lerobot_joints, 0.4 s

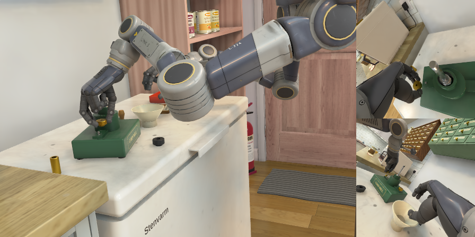R joints 78 38 -74 103 88 -46 -43, 529 -183 962, 47 47 -75, 59 46 66, 38, tips 15 20 124, 24 73 125, 7 74 125, -10 40 66, -21 39 59. L joints 14 71 -65 76 26 -103 77, 607 107 955, 1 0 -100, -83 -56 -1, 20, tips 15 -27 124, 24 -62 125, 6 -63 126, -10 -42 56, -22 -42 51. Torso joints 543. Base. Camera 240 1001 1208, 18 -95 -27, -98 -16 -8
{"right_j1.pos": 77.8, "right_j2.pos": 37.9, "right_j3.pos": -73.6, "right_j4.pos": 103.1, "right_j5.pos": 88.5, "right_j6.pos": -46.0, "right_j7.pos": -43.2, "right_grip.pos": 40, "right_thumb_x.pos": 14.8, "right_thumb_y.pos": 20.4, "right_thumb_z.pos": 124.1, "right_index_x.pos": 23.8, "right_index_y.pos": 73.1, "right_index_z.pos": 125.3, "right_middle_x.pos": 6.7, "right_middle_y.pos": 73.8, "right_middle_z.pos": 124.9, "right_ring_x.pos": -9.7, "right_ring_y.pos": 40.4, "right_ring_z.pos": 65.8, "right_little_x.pos": -21.5, "right_little_y.pos": 38.9, "right_little_z.pos": 59.4, "left_j1.pos": 13.9, "left_j2.pos": 71.5, "left_j3.pos": -64.9, "left_j4.pos": 76.2, "left_j5.pos": 26.1, "left_j6.pos": -103.1, "left_j7.pos": 77.4, "left_grip.pos": 21, "left_thumb_x.pos": 15.0, "left_thumb_y.pos": -27.3, "left_thumb_z.pos": 124.2, "left_index_x.pos": 23.6, "left_index_y.pos": -61.6, "left_index_z.pos": 125.3, "left_middle_x.pos": 6.1, "left_middle_y.pos": -62.9, "left_middle_z.pos": 125.9, "left_ring_x.pos": -10.3, "left_ring_y.pos": -41.9, "left_ring_z.pos": 56.2, "left_little_x.pos": -21.9, "left_little_y.pos": -41.6, "left_little_z.pos": 50.9, "t1.pos": 542.9, "forward.pos": 0.0, "left.pos": 0.0, "turn_left.pos": 0.0}

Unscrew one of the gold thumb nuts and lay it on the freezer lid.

{"right_j1.pos": 58.9, "right_j2.pos": 50.4, "right_j3.pos": -71.0, "right_j4.pos": 106.0, "right_j5.pos": 53.9, "right_j6.pos": -49.9, "right_j7.pos": 4.7, "right_grip.pos": 40, "right_thumb_x.pos": 14.9, "right_thumb_y.pos": 20.2, "right_thumb_z.pos": 124.2, "right_index_x.pos": 23.8, "right_index_y.pos": 73.7, "right_index_z.pos": 125.3, "right_middle_x.pos": 6.7, "right_middle_y.pos": 73.8, "right_middle_z.pos": 124.9, "right_ring_x.pos": -9.7, "right_ring_y.pos": 40.5, "right_ring_z.pos": 65.7, "right_little_x.pos": -21.3, "right_little_y.pos": 38.9, "right_little_z.pos": 59.5, "left_j1.pos": 26.3, "left_j2.pos": 65.9, "left_j3.pos": -67.0, "left_j4.pos": 90.3, "left_j5.pos": 28.9, "left_j6.pos": -96.5, "left_j7.pos": 63.5, "left_grip.pos": 5, "left_thumb_x.pos": 15.0, "left_thumb_y.pos": -38.8, "left_thumb_z.pos": 121.2, "left_index_x.pos": 22.6, "left_index_y.pos": -56.6, "left_index_z.pos": 124.3, "left_middle_x.pos": 5.9, "left_middle_y.pos": -56.5, "left_middle_z.pos": 123.6, "left_ring_x.pos": -10.6, "left_ring_y.pos": -42.1, "left_ring_z.pos": 56.0, "left_little_x.pos": -21.5, "left_little_y.pos": -41.6, "left_little_z.pos": 50.8, "t1.pos": 542.9, "forward.pos": 0.0, "left.pos": 0.0, "turn_left.pos": 0.0}
